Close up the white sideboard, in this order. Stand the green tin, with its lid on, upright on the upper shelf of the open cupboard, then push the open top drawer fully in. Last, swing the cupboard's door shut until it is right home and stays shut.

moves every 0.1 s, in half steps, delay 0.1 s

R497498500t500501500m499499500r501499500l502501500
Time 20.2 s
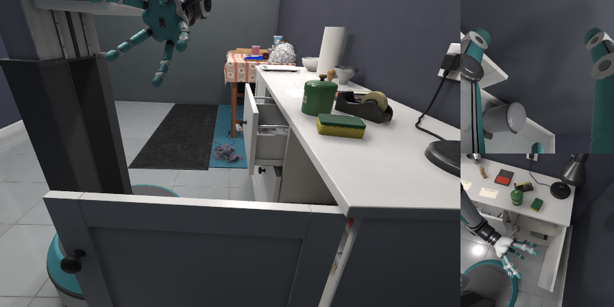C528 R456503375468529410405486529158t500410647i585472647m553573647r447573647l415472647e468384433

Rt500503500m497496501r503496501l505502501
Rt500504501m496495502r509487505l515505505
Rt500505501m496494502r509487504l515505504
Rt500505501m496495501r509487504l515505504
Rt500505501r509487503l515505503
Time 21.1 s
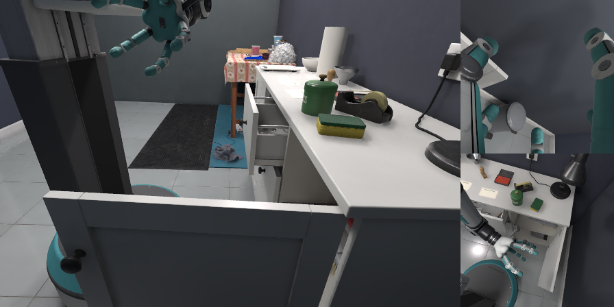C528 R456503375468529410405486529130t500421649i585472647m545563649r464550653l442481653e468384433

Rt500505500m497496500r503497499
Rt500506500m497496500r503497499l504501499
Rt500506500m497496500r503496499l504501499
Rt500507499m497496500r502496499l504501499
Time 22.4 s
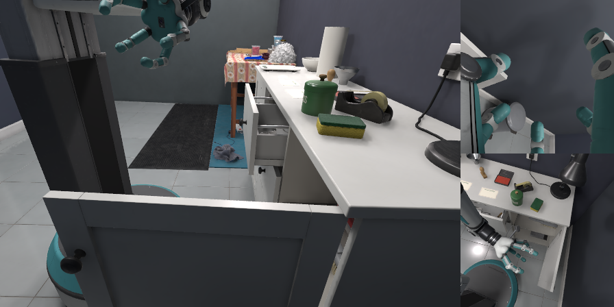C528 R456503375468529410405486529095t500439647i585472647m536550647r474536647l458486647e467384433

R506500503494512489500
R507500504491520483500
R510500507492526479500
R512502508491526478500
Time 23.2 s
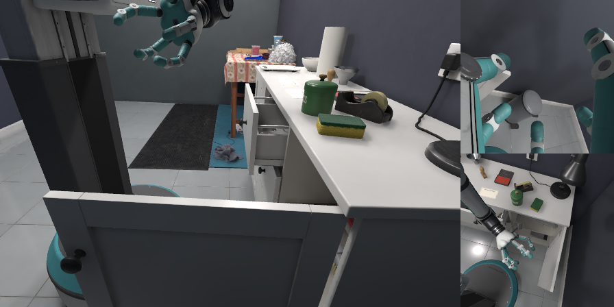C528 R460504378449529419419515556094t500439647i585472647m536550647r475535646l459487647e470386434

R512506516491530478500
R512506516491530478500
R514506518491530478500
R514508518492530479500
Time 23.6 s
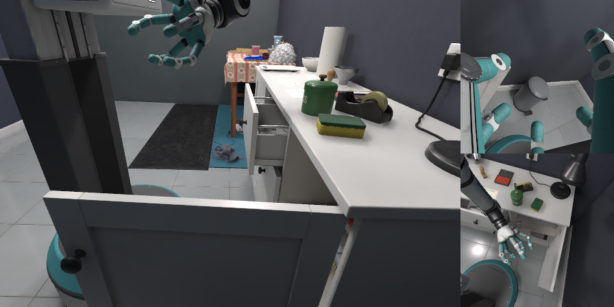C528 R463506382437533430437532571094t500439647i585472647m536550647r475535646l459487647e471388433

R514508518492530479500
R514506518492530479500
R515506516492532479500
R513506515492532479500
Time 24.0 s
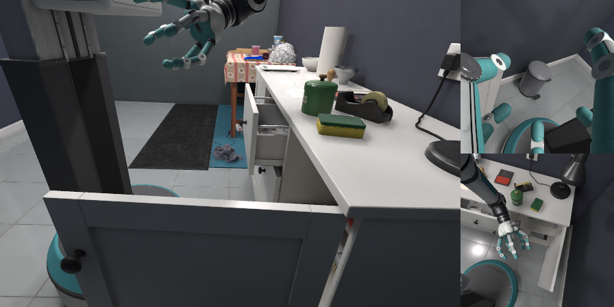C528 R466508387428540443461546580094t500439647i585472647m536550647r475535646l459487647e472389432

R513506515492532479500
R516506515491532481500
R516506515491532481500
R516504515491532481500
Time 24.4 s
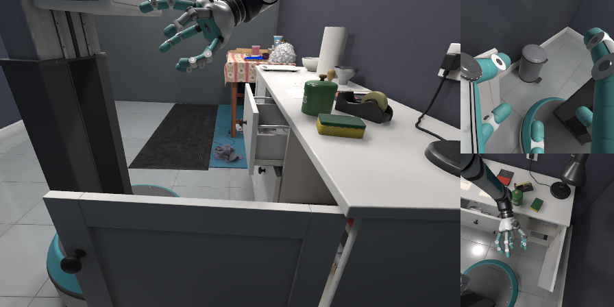C528 R470509391423548458490555583094t500439647i585472647m536550647r475535646l459487647e472389430

R516502512491532481500
R517502511492530482500
R517502511492532482500
R519502512491532481500
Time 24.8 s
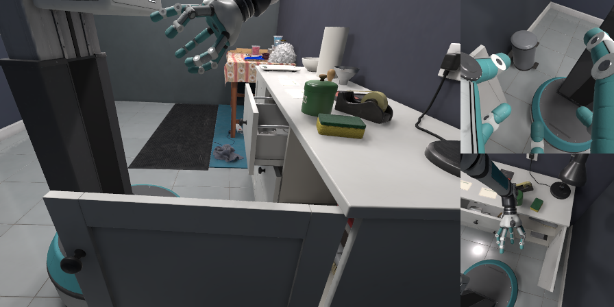C528 R474511395422557473518561578094t500439647i585472647m536550647r475535646l459487647e471389428

R519502512491532481500
R519500512491532481500
R519500509491532481500
R520498510491532483500
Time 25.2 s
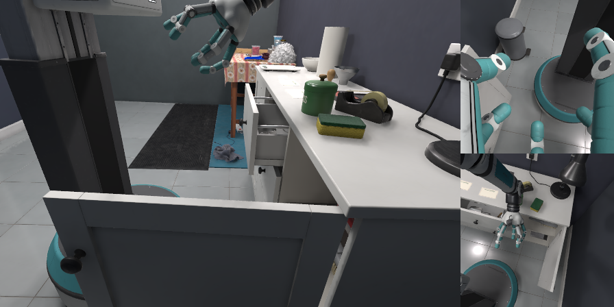C528 R479512398426567488545561565094t500439647i585472647m536550647r475535646l459487647e469387426

R520498510491532483500
R522500512489532482500
R520498513489532482500
R522498515489532482500
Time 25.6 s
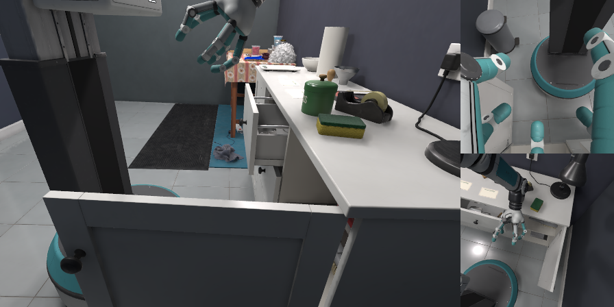C528 R484512401434575499567559546094t500439647i585472647m536550647r475535646l459487647e466385424

R523498513489532482500
R523498513489532482500
R523498516489532482500
R522498517488532484500
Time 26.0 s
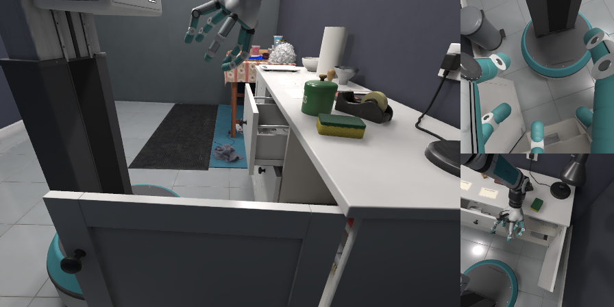C528 R490512404446584507583551522094t500439647i585472647m536550647r475535646l459487647e463382425

R523498519488532484500
R523498519489532482500
R523498519489532482500
R525500520489532482500
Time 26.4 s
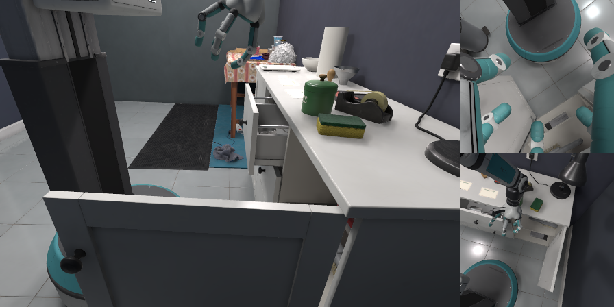C528 R496512408460591511591541496094t500439647i585472647m536550647r475535646l459487647e459378427

R524500522489532482500
R522500520489532482500
R522502520489532482500
R522502520489532482500
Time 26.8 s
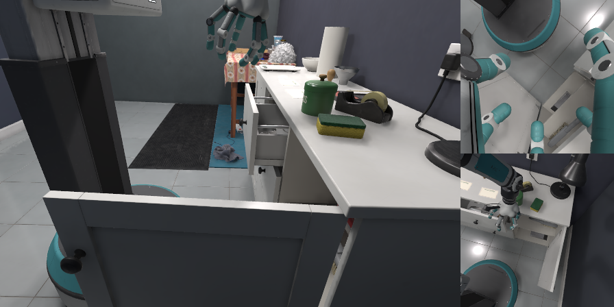C528 R502513413475596511591527470094t500439647i585472647m536550647r475535646l459487647e456375429

R522502520491532481500
R522502517492532482500
R521502516492532482500
R521504516493532480500
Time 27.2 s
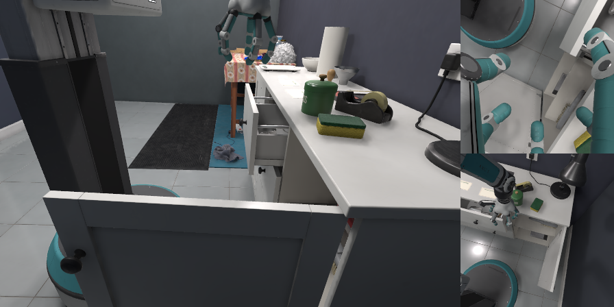C528 R508514417491599508584512446094t500439647i585472647m536550647r475535646l459487647e453372433

R519504515493532480500
R519504512493532480500
R520504510495532479500
R520504508498532479500
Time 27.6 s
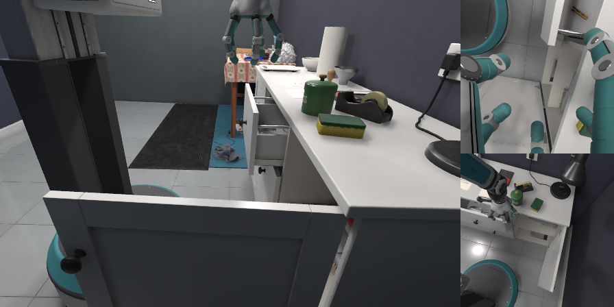C528 R514515421506600502568497427094t500439647i585472647m536550647r475535646l459487647e451370435

R519504506498532479500
R519504503499530477500
R521504503500530476500
R520504502502530477500
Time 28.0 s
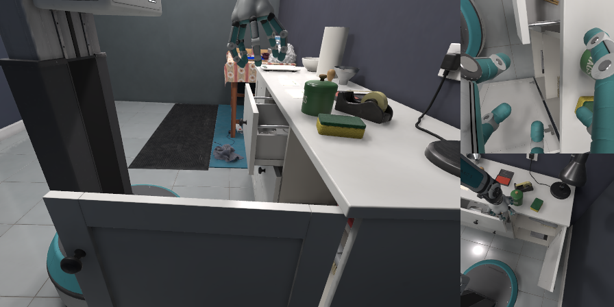C528 R519516422523597497547486413094t500439647i585472647m536550647r475535646l459487647e451370437

R520504499503528479500
R515504498503526481500
R514502497502522483500
R515500498505520483500
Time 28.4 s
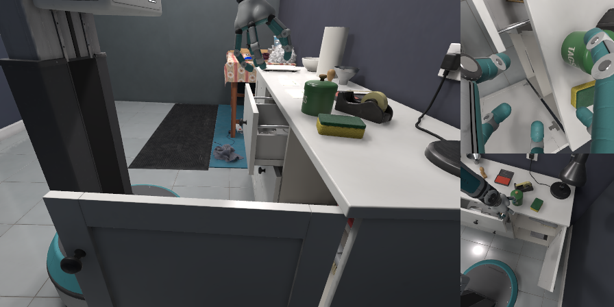C528 R524517422536593492524483404094t500439647i585472647m536550647r475535646l459487647e452370438

R517502499508522480500
R520504496510524477500
R521504495512526475500
R521502495514526475500
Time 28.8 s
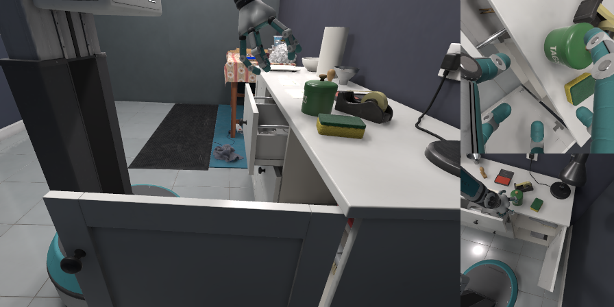C528 R529518422548587489504485401094t500439647i585472647m536549647r475535646l459487647e455372438

R520502493517524475500
R518502495517522475500
R518502495519522474500
R517502496520522475500
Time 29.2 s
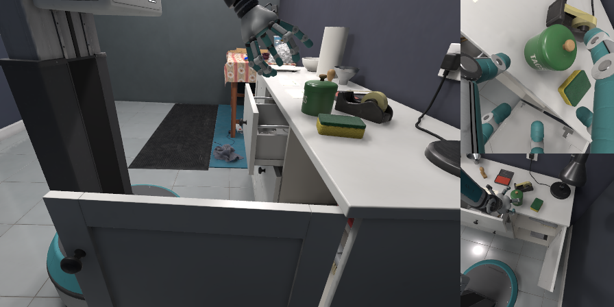C528 R534519421562578489484499401094t500439647i586472647m536550647r475535646l459487647e459375436

R514500499522518479500
R511498500519514482500
R508498500514510485500
R504500501509506490500
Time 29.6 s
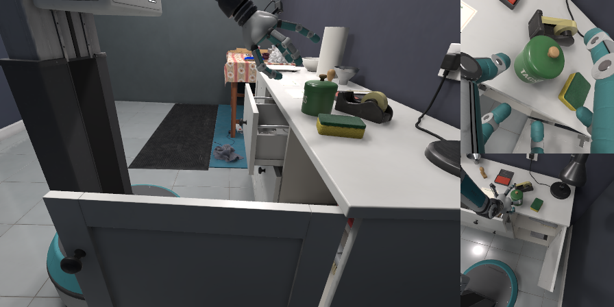C528 R538519420572569491471517406094t500439647i586472647m536549647r475535646l459487647e463379434

R500498500505504494500
hold
hold
hold
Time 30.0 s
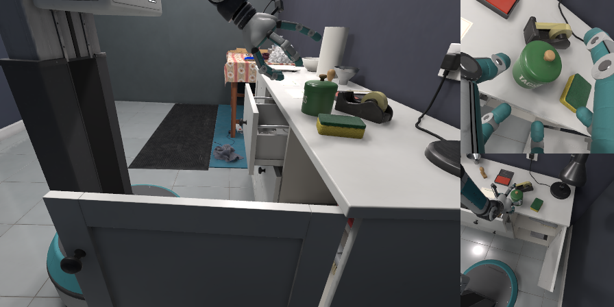C528 R539519421575565491469523408094t500439647i586472647m536549647r475535646l459487647e464380433

R507510498
R518522498
R527534497
R534542496
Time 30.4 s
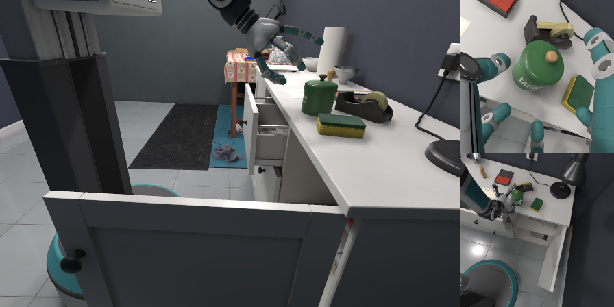C528 R542522420575565491469523408094t500439647i586472647m536549647r475535646l459487647e466383433

R539548495
R539550495
R537548496
R534542496
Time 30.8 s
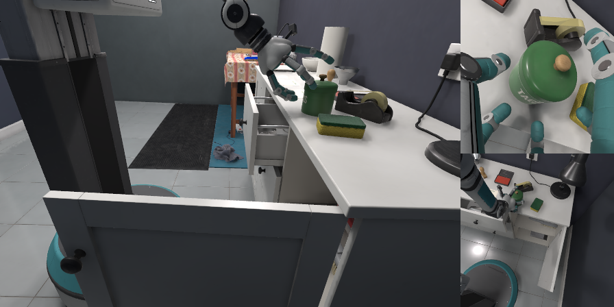C528 R551534420575565491469523408094t500439647i586472647m536549647r475535646l459487647e475393432

R527532497
R518520498
R507508498
hold
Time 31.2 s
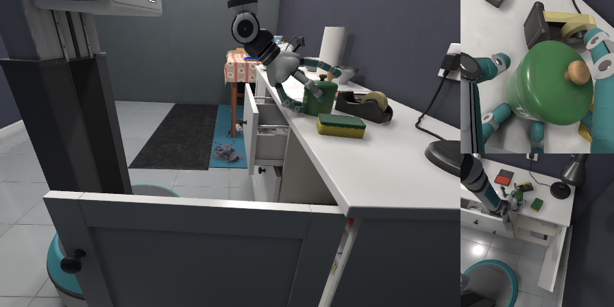C528 R557540419575565491469523408094t500439647i586472647m536549647r475535646l459487647e480401431

hold
R499498499t500516500m492489500
hold
Rm492490500
Rt500506500m494492500
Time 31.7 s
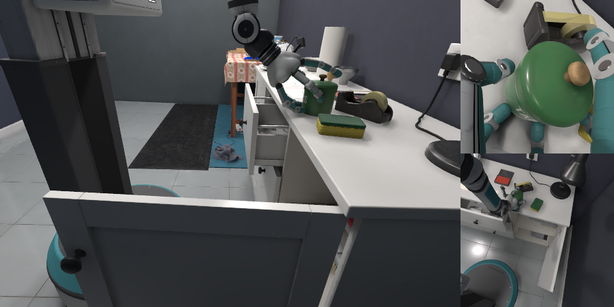C528 R557540419575565491469523408081t500450647i586472647m531543647r475535646l459487647e481402431

Rt500506499m494491499
Rt500508499m493490499
Rt500511498
Rt500513497
Rt500514496
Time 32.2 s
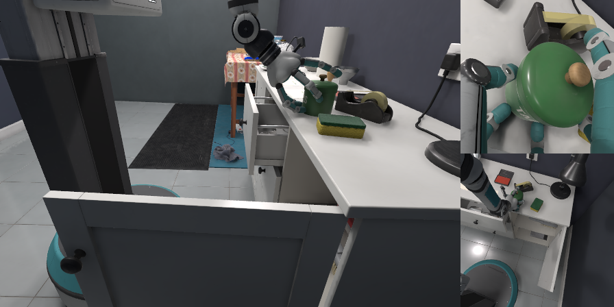C528 R557540419575565491469523408076t500454647i585472647m528540648r475535646l459487647e481402431

Rt500514496
hold
hold
R494486497
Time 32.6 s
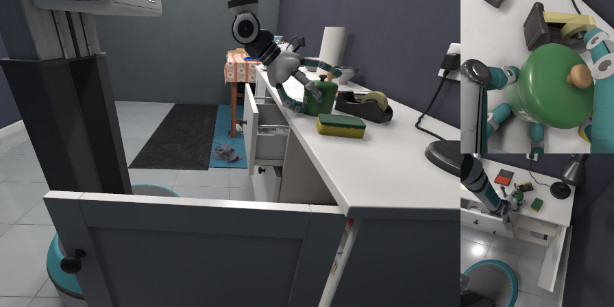C528 R557540419575565491469523408076t500456646i586472647m529541648r475535646l459487647e481402431

R487470496
R474454490
R454450482
R432464470
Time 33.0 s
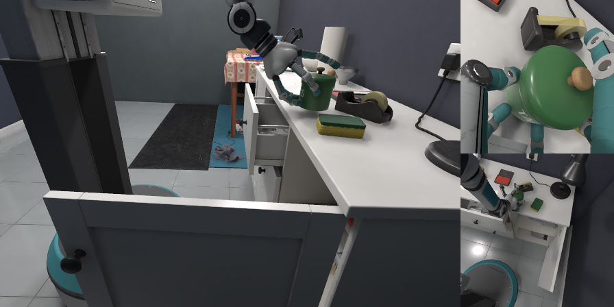C528 R553533418575565491469523408076t500457646i586472647m527543648r474535647l459487647e477396431

R416484461
R407494456
R407500456
R410514456
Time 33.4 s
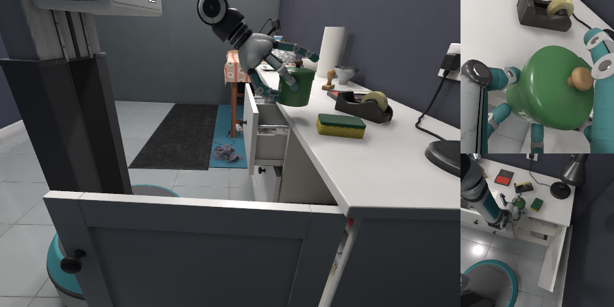C528 R534530409575565491469523408076t500457646i586472647m527543648r474535647l459487647e470389423

R418532460
R432556468
R449578478
R471592487
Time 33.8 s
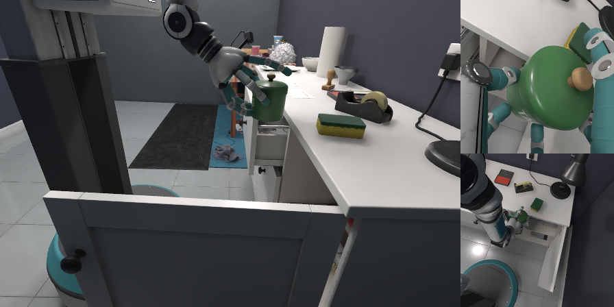C528 R518540401575565491469523408076t500457646i586472647m527543648r474535647l459487647e468395410

R488596495
R496598499
R499598501
R501598501
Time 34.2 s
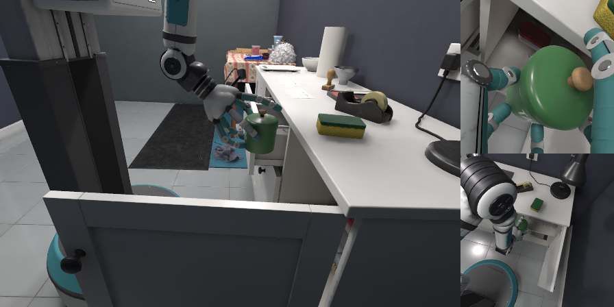C528 R515562400575565491469523408076t500457646i586472647m527543648r474535647l459487647e475417401

R506598500
R507598501
R507594501
R508584500
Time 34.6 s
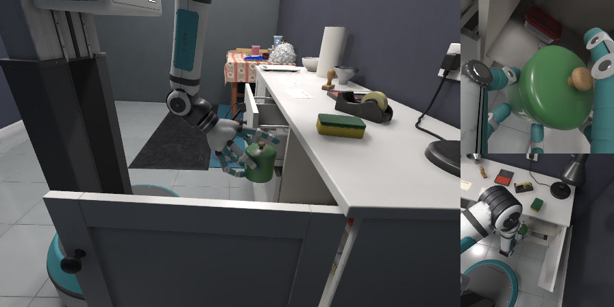C528 R517585400575565491469523408076t500457646i586472647m527543648r474535647l459487647e479440399

R508570500
R506550500
R503530500
R500512500
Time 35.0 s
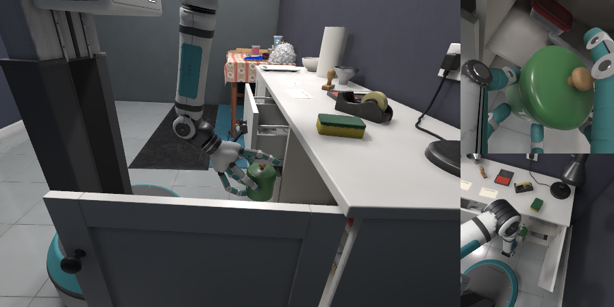C528 R519599400575565491469523408076t500457646i586472647m527543648r474535647l459487647e479456401

hold
R500498500
hold
hold
R497506500e500508500
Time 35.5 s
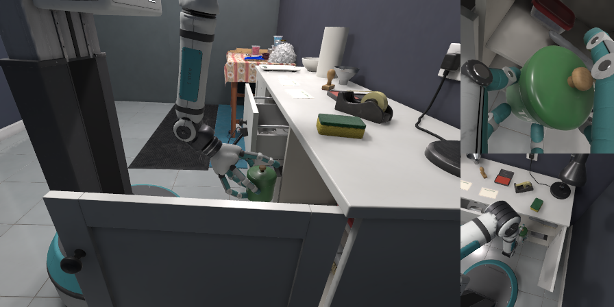C528 R519600400575565491469523408076t500457646i586472647m527543648r474535647l459487647e479458401

R497520500e500522500
R499530501e500530500
R500524500e500526500
R497510500
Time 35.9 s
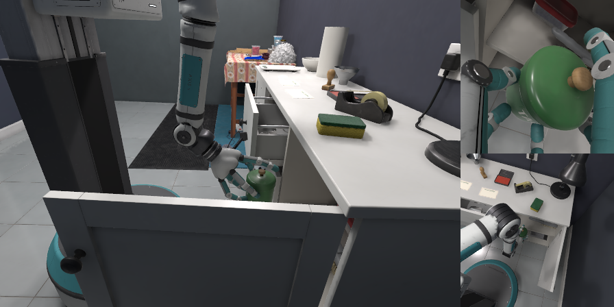C528 R519605400575565491469523408076t500457646i586472647m527543648r474535647l459487647e479462401

R497500500e500502500
hold
hold
R511504502
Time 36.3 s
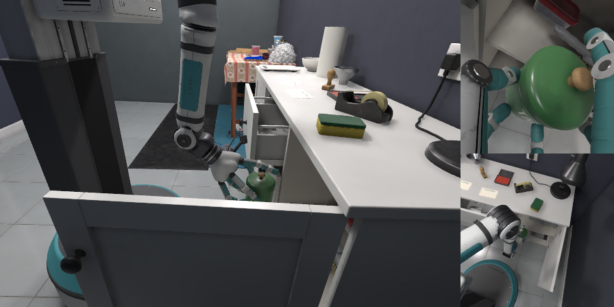C528 R519606400575565491469523408076t500457646i586472647m527543648r474535647l459487647e479464401

R526510505
R544520508
R558526510
R568530511
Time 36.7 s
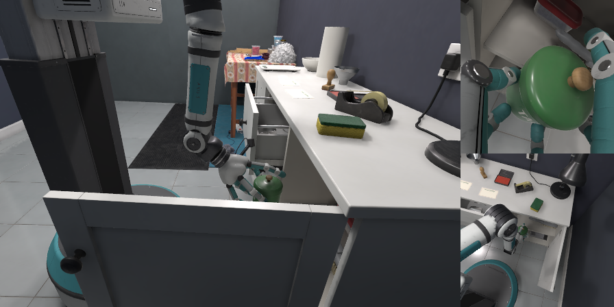C528 R527610401575565491469523408076t500457646i586472647m527543648r474535647l459487647e481467405

R576532512
R578534512
R576534512
R571532511
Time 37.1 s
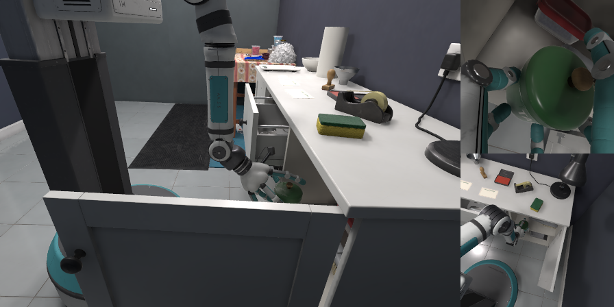C528 R544618404575565491469523408076t500457646i586472647m527543648r474535647l459487647e483475414

R563532511
R547532508
R530530503
R516526501
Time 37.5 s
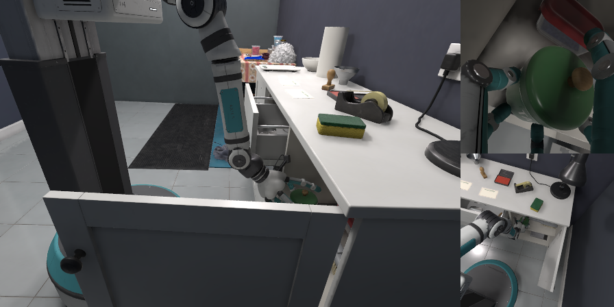C528 R557626406575565491469523408076t500457646i586472647m527543648r474535647l459487647e481487421

R506522500
R500516500
R500508500
R499504499
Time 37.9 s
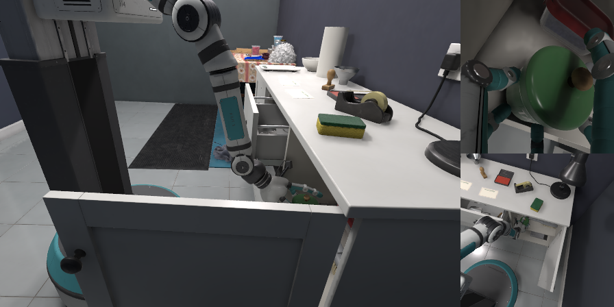C528 R559631406575565491469523408076t500457646i586472647m527543648r474536647l459487647e478494423

hold
hold
Rt500488500m506508500
Rt500478500m509512500r500498500
Rt500476501m509512500r500497501
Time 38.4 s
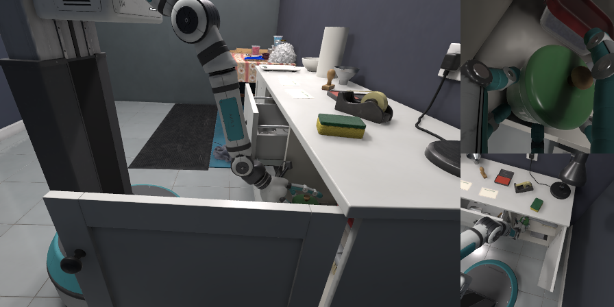C528 R559631406575565491469523408077t500456646i586472647m529543648r475536646l459487647e478495423

Rt500480499m505508500r500499501
Rt500496499m499500500
Rt500504500m497496500r500501500
Rt500507500m498496499
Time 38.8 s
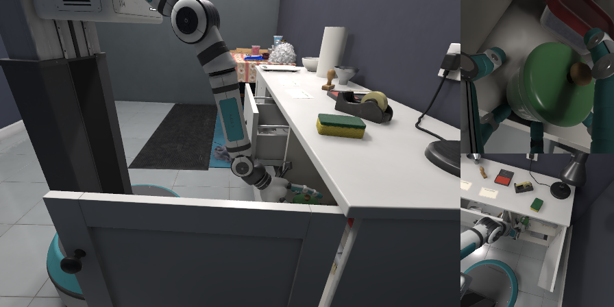C528 R559632406575565491469523408102t500431646i586472647m537554649r475534647l459487647e477495423

Rm500497499
hold
Rt500501500m501500499
Rm501500499
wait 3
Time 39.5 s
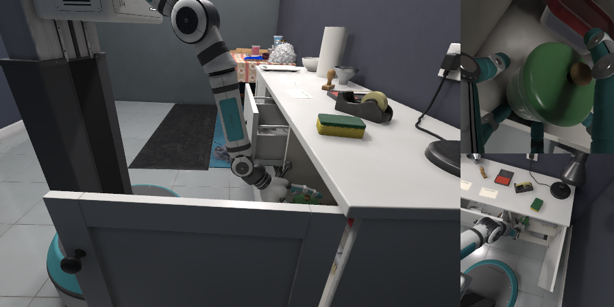C528 R559632406575565491469523408095t500438646i586472647m536550647r475535647l459487647e477495423

R500498500
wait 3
R487486502
R475474504
R463458502
R449446502
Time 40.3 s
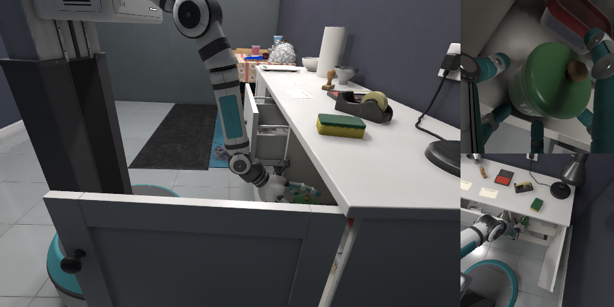C528 R556629407575565491469523408095t500438646i586472647m536550647r475535647l459487647e480491422

R439438501
R431436499
R421438498500498497500
R414442497501498496500
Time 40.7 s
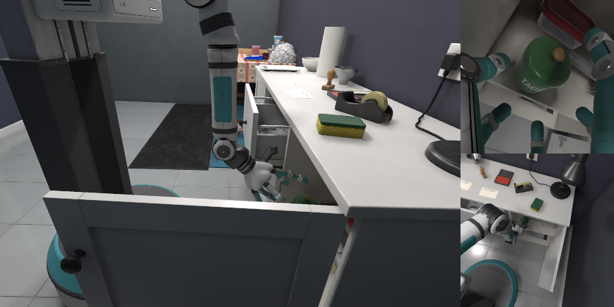C528 R543616407575565491469523408095t500438646i586472647m536550647r475535647l459487647e484474417

R409448496501498496500
R406450496500498494500
R404452496498498493500
R405452497500496494500
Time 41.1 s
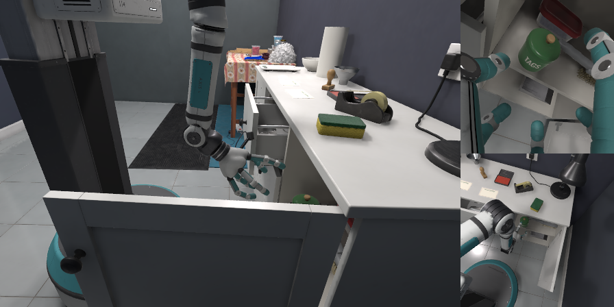C528 R523604406577563492471524407095t500438646i586472647m536550647r475535647l459487647e482463407

R408452508501496496500
R412452525500496497500
R423456549499496501500
R439462569500494506500
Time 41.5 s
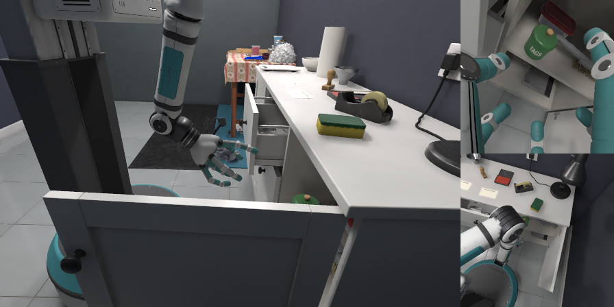C528 R503594409579561494474525407095t500438646i586472647m536550647r475535647l459487647e476458395

R460470588500494508500
R477478599500494508500
R489482595499494510500
R493486591500496511500
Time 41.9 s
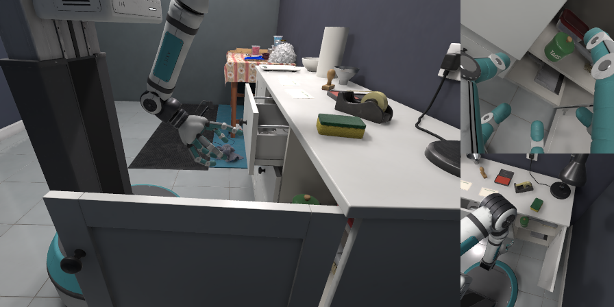C528 R493587427576565498477523406095t500438646i586472647m536550647r475535647l459487647e485454409

R495488588502496510500
R501488585500496508500
R509488576500496506500
R524492557500496500500
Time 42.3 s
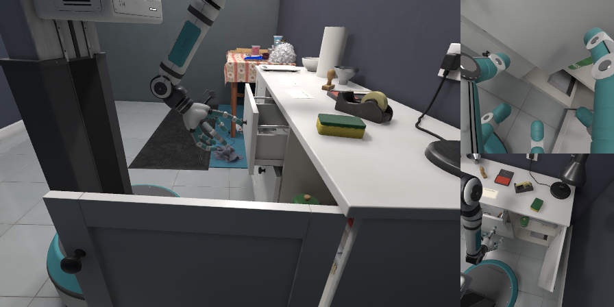C528 R493584447570571500478522405095t500438646i586472647m536550647r475535647l459487647e494449444

R534496531500498497500
R540496510501498493500
R547498499501500490500
R557500498501500487500
